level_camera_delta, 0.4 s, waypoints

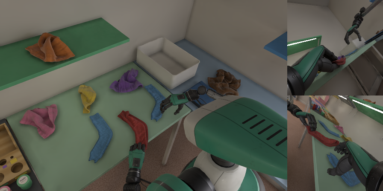R 230 940 776, -31 95 -6, -94 -32 -14, 71, tips 15 4 124, 21 89 125, 4 89 125, -13 90 122, -27 91 108. L 79 1003 580, 12 47 88, -5 88 -46, 0, tips 16 -38 125, 22 -53 126, 4 -50 127, -13 -47 122, -27 -49 109. Base. Camera 1015, 6 72 69, 100 -9 0

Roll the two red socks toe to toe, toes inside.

R500500500500500500499t500500500i500500500m500500500r500500500l500500500 L500498502481500502501t501481493i499510496m500507496r500500500l500500500 B500500500
